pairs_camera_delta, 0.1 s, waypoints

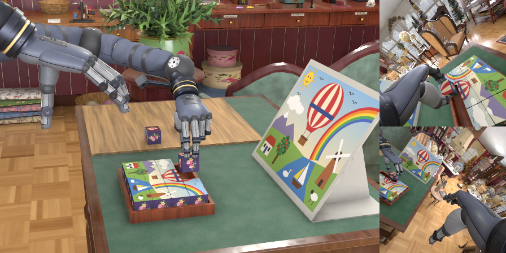R -163 -23 816, 19 90 39, 95 -26 15, 96, tips 15 -12 123, 21 106 124, 4 106 125, -13 107 122, -28 104 102. L -4 59 1221, 5 100 6, -23 -5 97, 36, tips 15 -21 124, 24 -71 125, 7 -72 125, -10 -42 56, -22 -42 51. Camera 578, 2 -94 -35

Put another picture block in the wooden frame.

R: position x=+0 y=+0 z=+0 rotation rx=+0.0 ry=+0.2 rz=+0.3 thumb thumb_x=+0 thumb_y=+0 thumb_z=+0 | L: position x=+0 y=+2 z=+2 rotation rx=-1.1 ry=+0.0 rz=+0.0 grip=-14 thumb thumb_x=+0 thumb_y=-10 thumb_z=-2 index index_x=-1 index_y=+6 index_z=-1 middle middle_x=+0 middle_y=+5 middle_z=-2 ring ring_x=+1 ring_y=+0 ring_z=+0 little little_x=+1 little_y=+1 little_z=+1
